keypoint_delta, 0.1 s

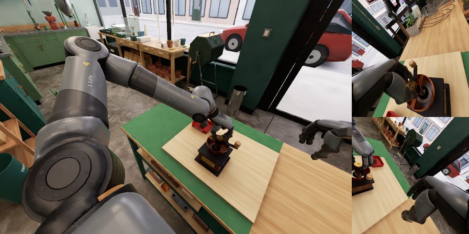R 416 333 240, 1 100 -1, 26 1 97, 42, tips 17 18 124, 26 75 125, 6 76 125, -13 40 67. L 196 453 381, 0 100 0, -100 0 3, 21, tips 17 -28 123, 25 -66 124, 6 -65 125, -14 -42 56. Camera 1470, 0 66 75, 100 0 0

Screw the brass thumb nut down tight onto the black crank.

R501500500498500495501500504t500500500i500500500m500500500r500500500 L502499499517500506485500494t502478493i499508498m500510496r500500500
